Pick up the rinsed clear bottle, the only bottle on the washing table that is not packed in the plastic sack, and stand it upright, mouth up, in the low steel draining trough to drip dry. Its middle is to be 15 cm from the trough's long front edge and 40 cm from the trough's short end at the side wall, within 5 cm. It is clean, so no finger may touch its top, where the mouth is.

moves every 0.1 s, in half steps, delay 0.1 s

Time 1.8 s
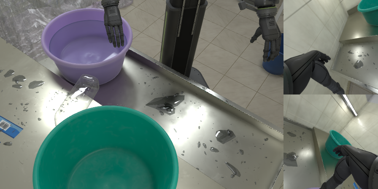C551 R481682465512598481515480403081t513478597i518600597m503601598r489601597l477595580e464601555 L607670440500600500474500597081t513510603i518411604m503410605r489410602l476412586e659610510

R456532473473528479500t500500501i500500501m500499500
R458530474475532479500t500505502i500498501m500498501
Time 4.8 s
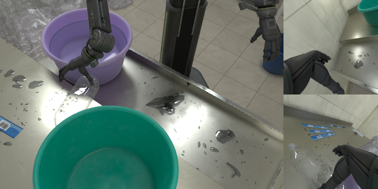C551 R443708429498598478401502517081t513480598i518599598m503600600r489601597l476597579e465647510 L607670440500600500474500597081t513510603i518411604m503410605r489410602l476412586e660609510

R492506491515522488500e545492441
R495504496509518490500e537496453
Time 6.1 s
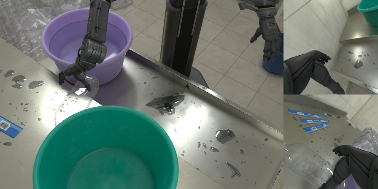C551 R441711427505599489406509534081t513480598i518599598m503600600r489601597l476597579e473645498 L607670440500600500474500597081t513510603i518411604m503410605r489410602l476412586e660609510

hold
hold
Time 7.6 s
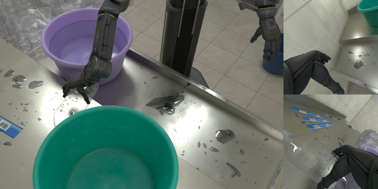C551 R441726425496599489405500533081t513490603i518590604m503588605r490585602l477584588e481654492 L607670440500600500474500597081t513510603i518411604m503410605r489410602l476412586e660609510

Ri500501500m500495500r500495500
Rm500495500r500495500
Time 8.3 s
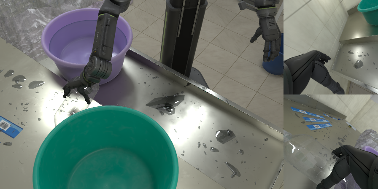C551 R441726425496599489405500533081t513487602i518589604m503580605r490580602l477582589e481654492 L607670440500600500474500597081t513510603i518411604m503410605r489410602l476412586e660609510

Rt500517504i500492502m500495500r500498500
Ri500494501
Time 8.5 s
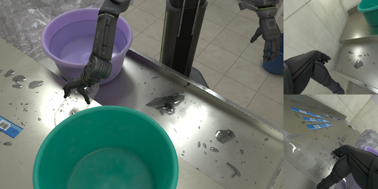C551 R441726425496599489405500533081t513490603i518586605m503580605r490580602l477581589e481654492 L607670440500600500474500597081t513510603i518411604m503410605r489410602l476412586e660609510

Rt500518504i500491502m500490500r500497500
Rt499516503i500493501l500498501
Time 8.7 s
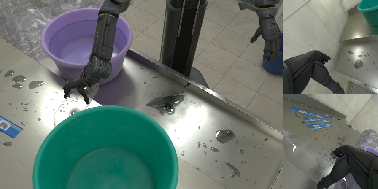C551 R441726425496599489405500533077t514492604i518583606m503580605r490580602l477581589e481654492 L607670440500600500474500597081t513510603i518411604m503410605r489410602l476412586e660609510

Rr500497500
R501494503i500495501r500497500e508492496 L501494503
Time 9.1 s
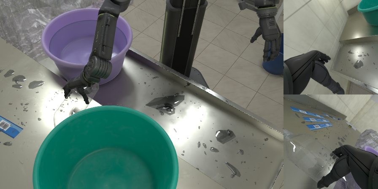C551 R441726425497599489405500533074t514494604i517582606m503578605r489578602l477580590e481654492 L607670440500600500474500597081t513510603i518411604m503410605r489410602l476412586e660609510

R503446505e501454498 L503448503e498456499
R503434505e500446500 L503438505e498448499
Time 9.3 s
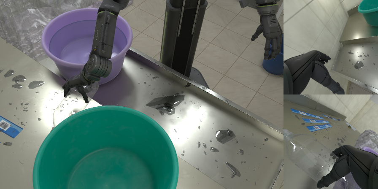C551 R441722424496599489405500533074t514494604i517582606m503578605r489578602l477580590e481651491 L607667440500600500474500597081t513510603i518411604m503410605r489410602l476412586e660607510

R503436505t497514503r500498500e503446499 L503438505e498448499
R503442505e505450497 L501444504e497450497
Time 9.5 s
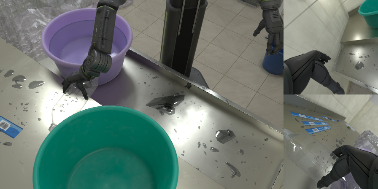C551 R441717425496599488405500533074t514493604i517582606m503578605r489578602l477579590e480646492 L607661440500600500474500597081t513510603i518411604m503410605r489410602l476412586e660602510

R503446505e506452496 L501446503e497450497
R501448503e508452494 L501450503e497450497
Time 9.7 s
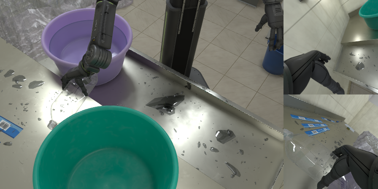C551 R441712425496599488405500533076t513492604i517582606m503578605r489578602l477579590e480641492 L607657440500600500474500597081t513510603i518411604m503410605r489410602l476412586e660598510

R501458503e513458492 L501460503e497456495
L501476503e497474495
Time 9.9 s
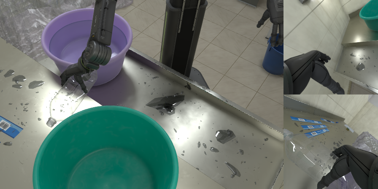C551 R441708425496599488405500533076t513492604i517582606m503578605r489578602l477579590e480637492 L607652440500600500474500597081t513510603i518411604m503410605r489410602l476412586e660593510

R503488505 Le497488497
hold
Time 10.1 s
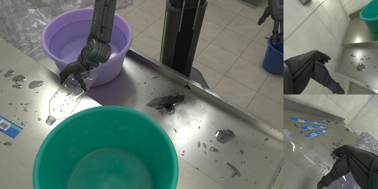C551 R441706425496599488405500533076t513492604i517582606m503578605r489578602l477579590e481633491 L607650440500600500474500597081t513510603i518411604m503410605r489410602l476412586e660590510

hold
hold
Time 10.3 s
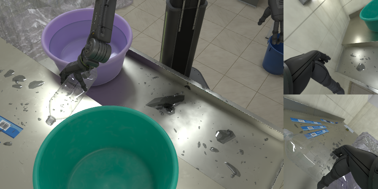C551 R441706425496599489405500533076t513492604i517582606m503578605r489578602l477579590e481633491 L607651440500600500474500597081t513510603i518411604m503410605r489410602l476412586e660590510

hold
R509490505496500499500
R515486507492500499500t497515503i500497501
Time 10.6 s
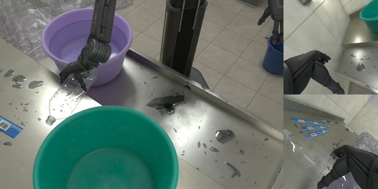C551 R441706425496599488405500533076t513492604i517582606m503578605r489578602l477579590e481633491 L607651440500600500474500597081t513510603i518411604m503410605r489410602l476412586e660589510

R528476509483500501500
R542468512475498500500
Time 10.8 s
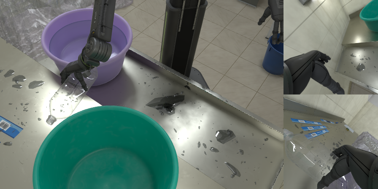C551 R442705425496599487405501533076t513492604i517582606m503578605r489578602l477579590e479632493 L607651440500600500474500597081t513510603i518411604m503410605r489410602l476412586e660589510

R560458516466498499500
R573450520461496498500 L503498505
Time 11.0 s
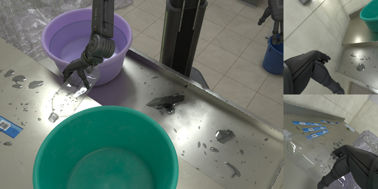C551 R445703425496598480405502532077t513491604i517583606m503578605r489578602l477579590e475629496 L607651440500600500474500597081t513510603i518411604m503410605r489410602l476412586e660589510

R588448521455492496500
R599452520454488493500
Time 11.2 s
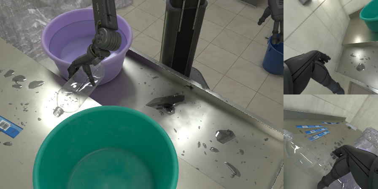C551 R451699426496595470405506531077t513491604i517583606m503578605r489578602l477579590e470626502 L607650440500600500474500597081t513510603i518411604m503410605r489410602l476412586e660589510

R608460519456484492500
R612468518460478493500
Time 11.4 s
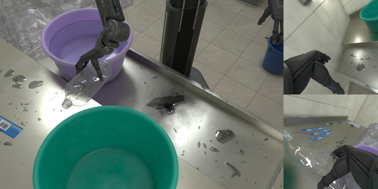C551 R458695427498590457404511527077t513492604i517583606m503578605r489578602l477579590e466624508 L607650440500600500474500597081t513510603i518411604m503410605r489410602l476412586e660589510

R616480518465472491500
R617492516470466490500
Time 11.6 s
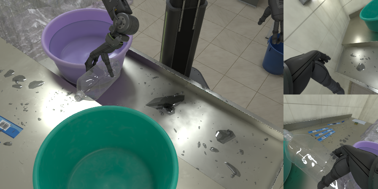C551 R468692428502584446403515520077t513492604i517583606m503578605r489578602l477579590e463624512 L607650440500600500474500597081t513510603i518411604m503410605r489410602l476412586e660589510

R616506513474462489500
R613516510480458489500
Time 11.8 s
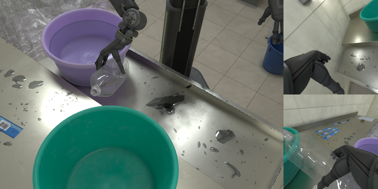C551 R478691429510578439402519509077t513492604i517583606m503578605r489578602l477579590e462624513 L607650440500600500474500597081t513510603i518411604m503410605r489410602l476412586e660589510

R609526509484456491500t498514503i501495501l500499500
R605532507486456491500e506526494
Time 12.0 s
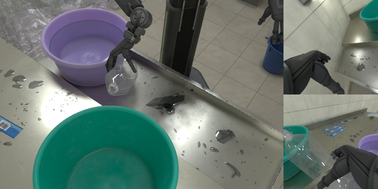C551 R488692429519574435403522496077t513492604i517583606m503578605r489578602l477579590e462624514 L607650440500600500474500597081t513510603i518411604m503410605r489410602l476412586e660589510

R601536506484456491500e508540496
R602538504482456490500l500498501e510560501
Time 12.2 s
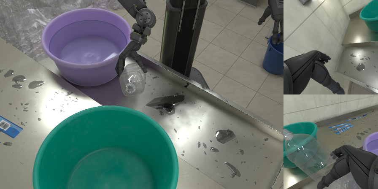C551 R497694430529570435404524482076t513491604i518582606m503578605r489578602l477579590e463626513 L607650440500600500474500597081t513510603i518411604m503410605r489410602l476412586e660589510

R600538504478458489500e512574508
R596536502475460487500e513586517
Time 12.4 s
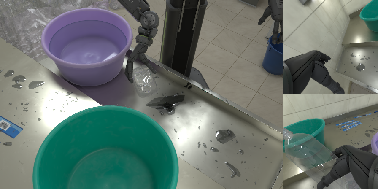C551 R506698430540566437408525469076t513491604i518582606m503578605r489578602l477579590e464630512 L607650440500600500474500597081t513510603i518411604m503410605r489410602l476412586e660589510

R592536501472466484500l500499500e519600525
R589534500468470483500e527612534
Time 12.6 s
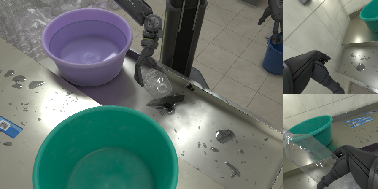C551 R516701430550560438414526456076t513491604i518582606m503578605r489578602l477579590e465637513 L607650440500600500474500597081t513510603i518411604m503410605r489410602l476412586e660589510

R582534500465472484500e537622546
R578532499463476484500e549628556
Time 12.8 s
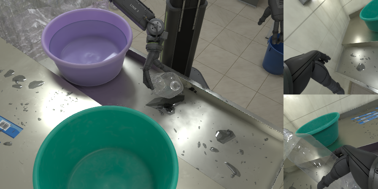C551 R524703429559552438420526446076t513491604i518582606m503578605r489578602l477579590e467646516 L607650440500600500474500597081t513510603i518411604m503410605r489410602l476412586e660589510

R574532499461478483500e566636568
R572532499460480480500e589644580
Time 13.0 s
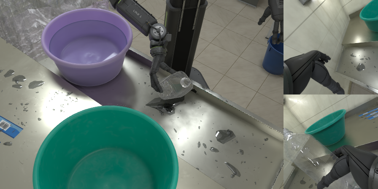C551 R531706429566543438426523437076t513491604i518582606m503578606r489578602l477578590e470657520 L607650440500600500474500597081t513510603i518411604m503410605r489410602l476412586e660589510

R568534499460482480500e623650593
R564534498460484480500e672652603
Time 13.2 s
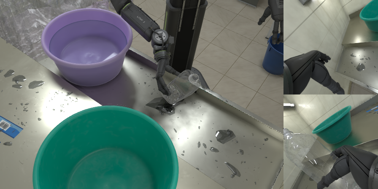C551 R538708428573531439432519429076t513491604i518582606m503578606r489578602l477578590e477668526 L607650440500600500474500597081t513510603i518411604m503410605r489410602l476412586e659589510

R556538497461486483500e737642604
R551550504467488485500e777608575
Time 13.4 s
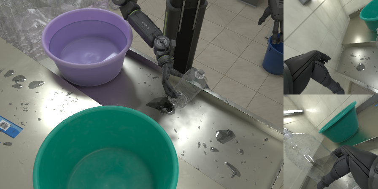C551 R544709427578519440437514423076t513491604i518582606m503578606r489578602l477578590e489681534 L607650440500600500474500597081t513510603i518411604m503410605r489410602l476412586e659589510

R551566513468486483500e757560526
R558576517468484481500e688518472
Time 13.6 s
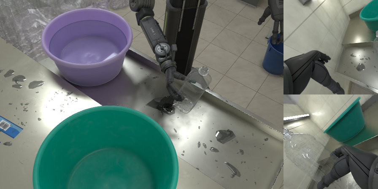C551 R548712426581509442441508419076t513491604i518582606m503578606r489578602l477578590e511692541 L607650440500600500474500597081t513510603i518411604m503410605r489410602l476412586e659589510

R554576514468486481500e606494436
R541572509471488486500i500498500e545484414
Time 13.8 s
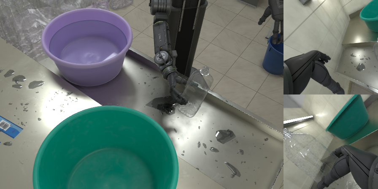C551 R553718428584500446446504416076t513491604i518582606m503578606r489578602l477578590e529695541 L607650440500600500474500597081t513510603i518411604m503410605r489410602l476412586e659589510

R521562507480494491500
R508550507489496496500
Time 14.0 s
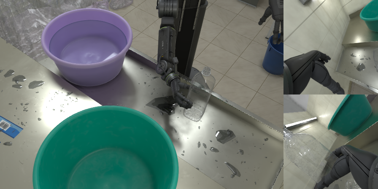C551 R558725428586491450450499414076t513491604i518582606m503578606r489578602l477578590e535694534 L608650440500600500474500597081t513510603i518411604m503410605r489410602l476412586e659589510

R504532506
R503518505
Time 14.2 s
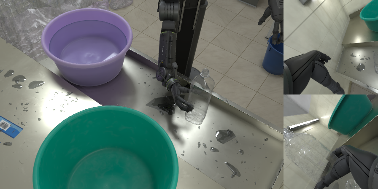C551 R558729429586487451450496413076t513491604i517581606m503578606r489578602l477578590e535692528 L607651440500600500474500597081t513510603i518411604m503410605r489410602l476412586e659589510

R501508503
hold
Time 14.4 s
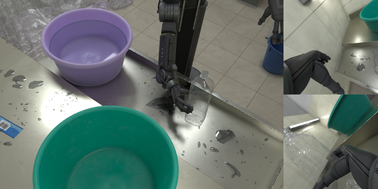C551 R559731429587486452451495413076t513491604i517581606m503578606r489578602l477579590e535691525 L607650440500600500474500597081t513510603i518411604m503410605r489410602l476412586e659589510

hold
hold
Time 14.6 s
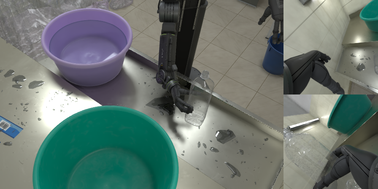C551 R559732429587486452451495413076t514492604i518581606m503578606r489578602l477579590e535691524 L607650440500600500474500597081t513510603i518411604m503410605r489410602l476412586e659589510

Rt497511502m500493500
Rt499505501i500499500m500497500r500499500
Rt500499500i500501500m500501500r500501500l500501500
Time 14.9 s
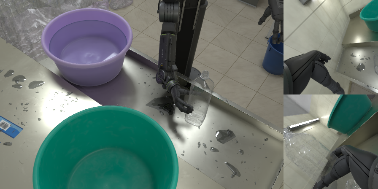C551 R559732429587487452451495413075t514492604i518581606m503578606r489578602l477579590e535691524 L607650440500600500474500597081t513510603i518411604m503410605r489410602l476412586e659589510

Rt500498500
Rt499499500i500502500m500502500r500502500l500502499
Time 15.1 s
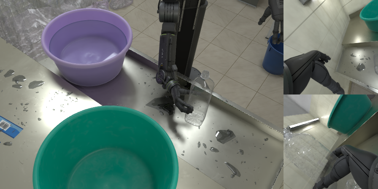C551 R559732429587487452451495413077t515490604i518581606m503579606r489578602l477579590e535691524 L607650440500600500474500597081t513510603i518411604m503410605r489410602l476412586e659589510

Rt499499500i500502500m500502500r500503500l500502499
Rt499496498i500505499m500505500r500505500l500504498
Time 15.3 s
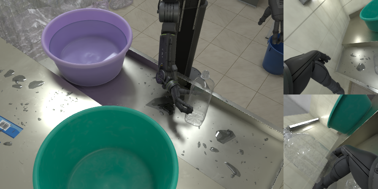C551 R559732429587487452451495413081t515488603i518583606m503580606r489579602l477580590e535691524 L607650440500600500474500597081t513510603i518411604m503410605r489410602l476412586e659589510

Rt498494496i500508497m500512498r500513498l499509495
Ri500507497r500510498l500507496
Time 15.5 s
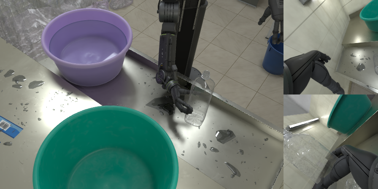C551 R559732429587487452451495413081t515488603i518585605m503581606r489581602l477581589e535691524 L607650440500600500474500597081t513510603i518411604m503410605r489410602l476412586e659589510

Rt499499499i500504498r500507498l499506496
Rt501503501
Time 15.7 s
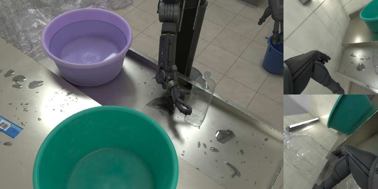C551 R559732429587487452451495413081t513483600i518589604m503590604r489590601l477587586e535691524 L607650440500600500474500597081t513510603i518411604m503410605r489410602l476412586e659589510

Rt502503502
hold
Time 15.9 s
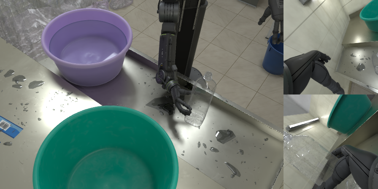C551 R559732429587487452451495413081t513484600i518589604m503592604r489592600l476590584e535691524 L607650440500600500474500597081t513510603i518411604m503410605r489410602l476412586e659589510

hold
Rt498500500i500505498m500501500r500501500l500501499
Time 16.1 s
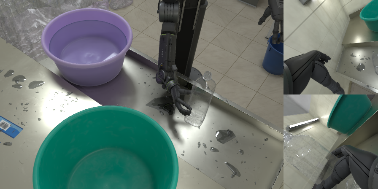C551 R559732429587487452451495413081t514486601i518589604m503592604r489593600l476590584e535691524 L607650440500600500474500597081t513510603i518411604m503410605r489410602l476412586e659589510

R496498505t498494497i500509495m500507496r500507496l500506496
R491496508t498493496i500510494r500507496
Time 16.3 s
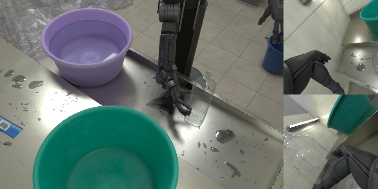C551 R559732429587487452451495413081t514486602i518589604m503593604r489593600l476590583e535691524 L607650440500600500474500597081t513510603i518411604m503410605r489410602l476412586e659589510

R479494514i500509495l500505497
R468490521i500507495
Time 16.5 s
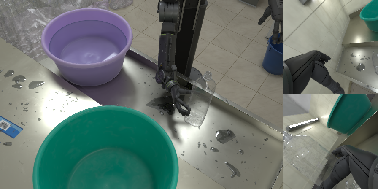C551 R558732429587487452451495413081t513481599i518594602m503598601r489598597l476595580e535691525 L607650440500600500474500597081t513510603i518411604m503410605r489410602l476412586e659589510

R452484530i500505496
R441478537i500504497
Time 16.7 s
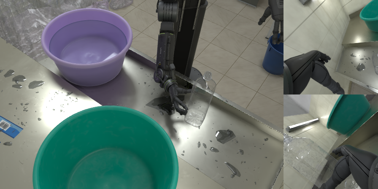C551 R556732430587487452451495413081t512479598i517597601m503599600r489600596l476596580e533692527 L607650440500600500474500597081t513510603i518411604m503410605r489410602l476412586e659589510

R434472539
R435470537
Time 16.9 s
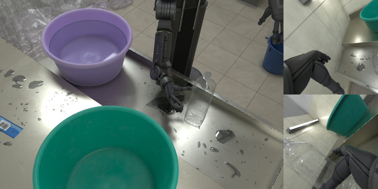C551 R551730433587487452451495413081t512479598i517598600m503599600r489600596l476596580e531694532 L607650440500600500474500597081t513510603i518411604m503410605r489410602l476412586e659589510

R448472531
R465478522
